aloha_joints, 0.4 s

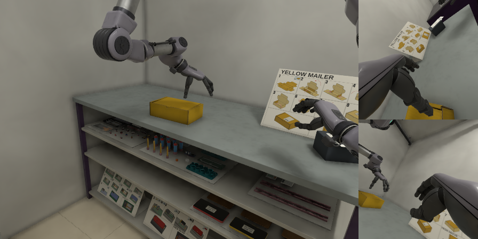R joints -31 38 80 157 -75 -123, 225 -260 170, 41 79 -46, 41 29 87, 31, tips 15 24 124, 23 70 125, 5 70 125, -13 70 122, -33 71 109. L joints -35 -1 129 33 -59 -61, 280 180 153, 24 -2 -97, -63 75 -17, 96, tips 15 12 123, 26 -105 124, 5 -106 125, -16 -106 122, -40 -102 103. Torso joints 647. Base. Camera -573 -421 406, 72 60 -34, 65 -76 3
[-0.614, -0.013, 2.257, 0.579, -1.028, -1.072, 1.00, 0.015, 0.012, 0.123, 0.026, -0.105, 0.124, 0.005, -0.106, 0.125, -0.016, -0.106, 0.122, -0.040, -0.102, 0.103, -0.547, 0.657, 1.403, 2.742, -1.306, -2.139, 0.32, 0.015, 0.024, 0.124, 0.023, 0.070, 0.125, 0.005, 0.070, 0.125, -0.013, 0.070, 0.122, -0.033, 0.071, 0.109, 0.647, 0.000, 0.000, 0.000]

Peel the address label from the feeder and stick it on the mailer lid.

[-0.615, -0.011, 2.257, 0.579, -1.025, -1.073, 1.00, 0.015, 0.012, 0.123, 0.026, -0.105, 0.125, 0.005, -0.106, 0.125, -0.016, -0.106, 0.121, -0.039, -0.102, 0.103, -0.546, 0.655, 1.404, 2.740, -1.305, -2.139, 0.32, 0.015, 0.024, 0.124, 0.022, 0.070, 0.125, 0.005, 0.070, 0.125, -0.013, 0.070, 0.122, -0.033, 0.071, 0.109, 0.647, 0.022, -0.105, -0.033]
